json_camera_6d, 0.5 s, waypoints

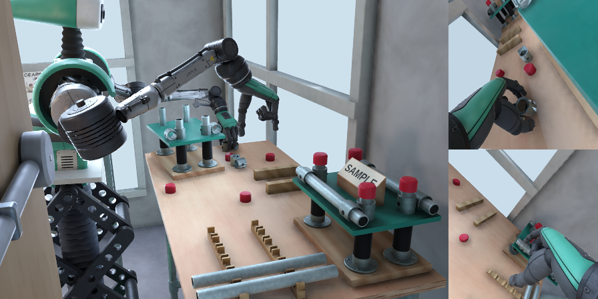R 86 -52 1050, 3 95 32, 91 -16 39, 55, tips 15 -1 124, 15 94 126, 6 44 75, -10 40 67, -21 39 59. L 8 -20 1771, 3 95 32, -55 -25 80, 55, tips 15 -12 124, 24 -82 126, 7 -82 126, -10 -40 66, -21 -39 60. Base. Camera 566, -3 -95 -32
{"right": {"position": [0.086, -0.052, 1.050], "rotation": [-0.424, -0.274, 0.863, 0.905, -0.162, 0.393], "gripper": 0.055, "thumb": [0.015, -0.001, 0.124], "index": [0.015, 0.094, 0.126], "middle": [0.006, 0.044, 0.075], "ring": [-0.010, 0.040, 0.067], "little": [-0.021, 0.039, 0.059]}, "left": {"position": [0.008, -0.020, 1.771], "rotation": [-0.838, 0.194, -0.511, -0.546, -0.254, 0.798], "gripper": 0.055, "thumb": [0.015, -0.012, 0.124], "index": [0.024, -0.082, 0.126], "middle": [0.007, -0.082, 0.126], "ring": [-0.010, -0.040, 0.066], "little": [-0.021, -0.039, 0.060]}, "base": [0.000, 0.000, 0.000]}

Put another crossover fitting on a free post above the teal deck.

{"right": {"position": [0.086, -0.052, 1.049], "rotation": [-0.424, -0.274, 0.863, 0.905, -0.163, 0.393], "gripper": 0.055, "thumb": [0.015, 0.000, 0.125], "index": [0.015, 0.094, 0.126], "middle": [0.006, 0.044, 0.075], "ring": [-0.010, 0.040, 0.067], "little": [-0.021, 0.039, 0.059]}, "left": {"position": [0.008, -0.019, 1.771], "rotation": [-0.837, 0.197, -0.510, -0.546, -0.254, 0.799], "gripper": 0.045, "thumb": [0.015, -0.017, 0.124], "index": [0.024, -0.077, 0.126], "middle": [0.007, -0.077, 0.126], "ring": [-0.010, -0.040, 0.066], "little": [-0.021, -0.039, 0.060]}, "base": [0.000, 0.000, 0.000]}
